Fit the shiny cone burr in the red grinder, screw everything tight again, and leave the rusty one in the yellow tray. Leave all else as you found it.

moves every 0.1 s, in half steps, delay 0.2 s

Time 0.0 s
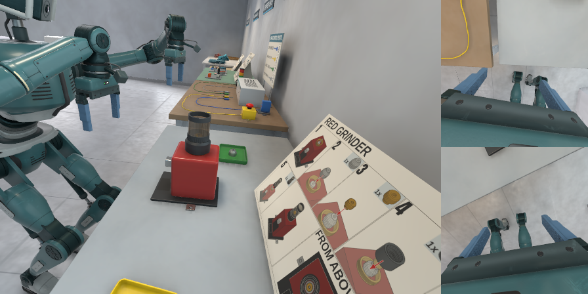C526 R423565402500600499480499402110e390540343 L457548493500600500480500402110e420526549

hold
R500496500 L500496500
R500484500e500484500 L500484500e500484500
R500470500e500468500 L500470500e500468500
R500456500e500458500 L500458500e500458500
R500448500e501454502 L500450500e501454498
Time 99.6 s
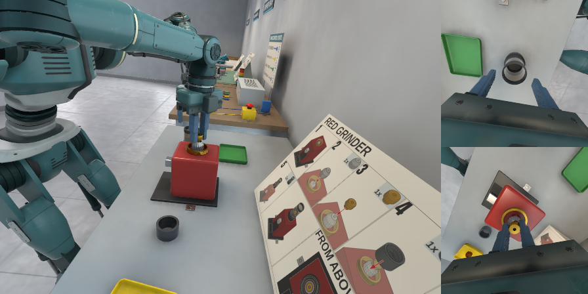C526 R493563385500600500582500557022e446499328 L482574447500600500401500512077e458494513

R501500498500612500500
R501500498501592498500
R501500498501568498514
R501500498500538500513
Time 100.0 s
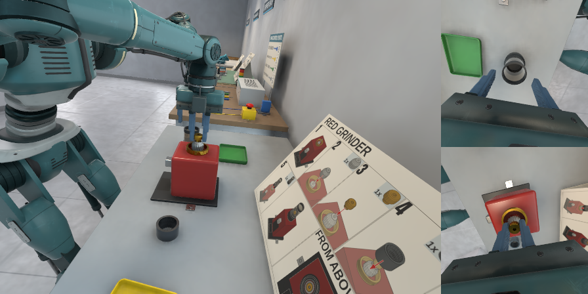C526 R493563386500600500598500482022e446497329 L482574447500600500401500512077e458494513

hold
hold
hold
hold
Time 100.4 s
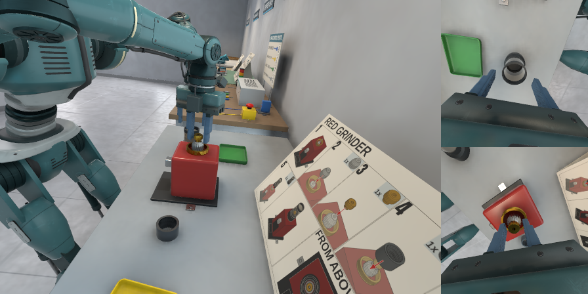C526 R493563385500600500594500466035e446496329 L482574447500600500401500512077e458494513

R500500500500450500500
R500500500500402500500
R500502500500382500500e501506498
R500502500498380499500
R499500502498382499500
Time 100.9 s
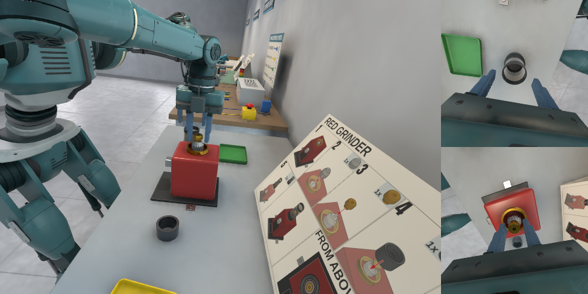C526 R493564385500600500597500523035e446498328 L482574447500600500401500512077e458494513

R499500502500382500500
R502500501500382500500
R501500498498382499500
R500500500500382500500
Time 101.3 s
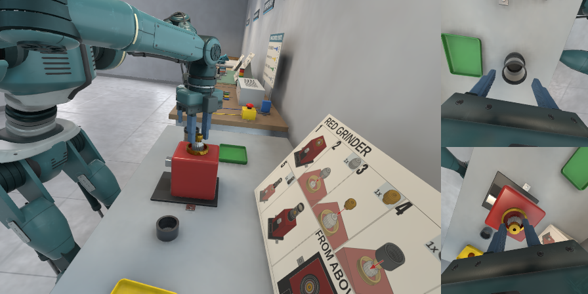C526 R493564385500600500544500590035e447500328 L482574447500600500401500512077e458494513

R500500500500382500500
R500500500500382500500
R500500500498382499500
R500500500499382498500
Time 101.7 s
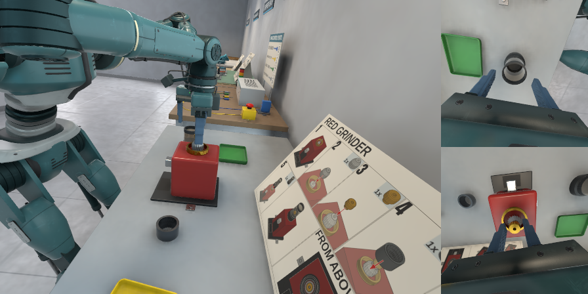C526 R493564385500600500458500591035e447503327 L482574447500600500401500512077e458494513

R499500502500380500500
R500500500500382500500e502504501
R500500500500382500500
R500500500498382499500
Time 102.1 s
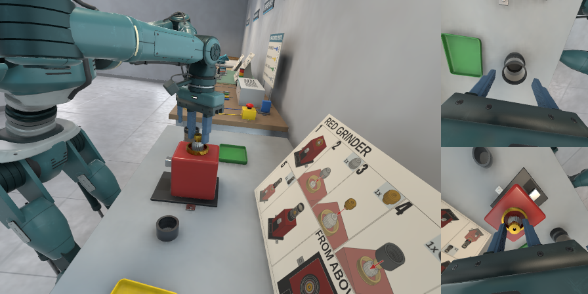C526 R493563385500600500403500525035e447505327 L482574447500600500401500512077e458494513

R500500500498382499500
R500500500500382500500
R500500500500380500500
R500500500498382499500
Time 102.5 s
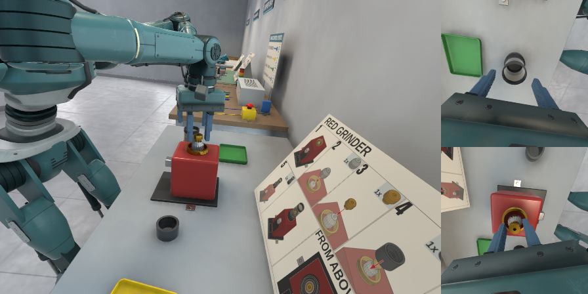C526 R493563385500600500414500450035e447507327 L482574447500600500401500512077e458493513

R500500500498382499500
R500500500500382500500
R500500500500390500465e500500500
R500502500498430499500
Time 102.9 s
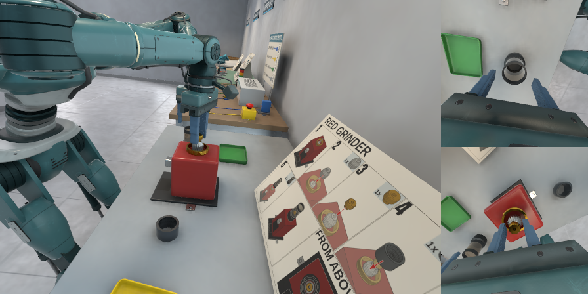C526 R493563386500600500484500401035e447508327 L482574447500600500401500512077e458493513

R500500500498474499500
hold
R500500500500510500500
R500500500500550500500
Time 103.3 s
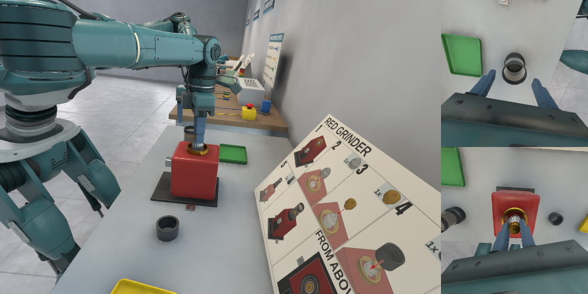C526 R493564385500600500527500404022e447508327 L482574447500600500401500512077e458494513

R500500500502594501500
R500500500502614501500
R500500500502618501500
R500500500502618501500
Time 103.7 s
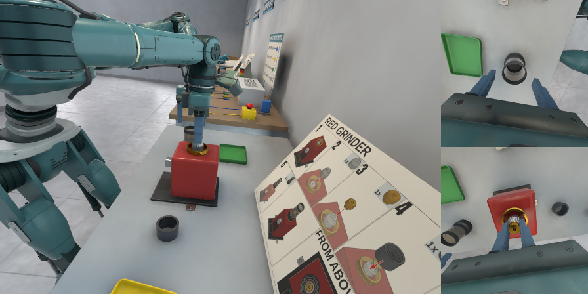C526 R493564385500600500480500402022e447508327 L482574447500600500401500512077e458494513

R500500500502620501500e498490499
R500500500502620499500
R500500500502618499500
R500500500502618499500
